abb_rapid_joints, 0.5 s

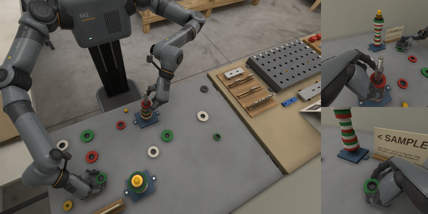R joints 55 52 -54 59 108 -47 5, 717 -261 813, -15 55 -82, 99 14 -9, 24, tips 17 19 123, 26 74 125, 6 45 65, -13 42 58. L joints 44 62 -44 125 65 -56 72, 540 43 953, -19 -55 -81, -98 16 12, 31, tips 17 -14 124, 26 -79 125, 6 -44 72, -13 -40 65. Torso joints 589. Camera 873 -102 1555, -42 27 -87, 45 89 6
T_ROB_R: MoveAbsJ [54.9,52.0,-54.0,58.8,107.6,-47.1,4.7], vmax, fine, tool0;
T_ROB_R: g_MoveTo 24.1;
T_ROB_R: Set_thumb [17.4,18.7,123.4];
T_ROB_R: Set_index [26.0,74.1,124.8];
T_ROB_R: Set_middle [5.6,44.6,64.5];
T_ROB_R: Set_ring [-13.5,41.9,57.6];
T_ROB_L: MoveAbsJ [43.8,62.5,-44.2,125.1,65.0,-56.2,72.3], vmax, fine, tool0;
T_ROB_L: g_MoveTo 31.3;
T_ROB_L: Set_thumb [16.6,-13.9,123.6];
T_ROB_L: Set_index [26.4,-78.8,124.7];
T_ROB_L: Set_middle [5.6,-44.5,71.6];
T_ROB_L: Set_ring [-13.1,-39.9,64.5];
Set_torso [588.9];

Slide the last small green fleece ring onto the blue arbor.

T_ROB_R: MoveAbsJ [55.0,52.8,-54.1,59.9,107.4,-47.2,5.6], vmax, fine, tool0;
T_ROB_R: g_MoveTo 9.0;
T_ROB_R: Set_thumb [17.5,26.2,122.5];
T_ROB_R: Set_index [26.0,67.3,123.8];
T_ROB_R: Set_middle [5.6,44.7,64.4];
T_ROB_R: Set_ring [-13.2,41.2,58.0];
T_ROB_L: MoveAbsJ [43.4,63.8,-43.1,125.0,66.8,-55.8,70.8], vmax, fine, tool0;
T_ROB_L: g_MoveTo 39.6;
T_ROB_L: Set_thumb [16.6,-7.8,123.6];
T_ROB_L: Set_index [26.5,-84.8,124.7];
T_ROB_L: Set_middle [5.6,-43.6,75.0];
T_ROB_L: Set_ring [-13.3,-40.1,66.3];
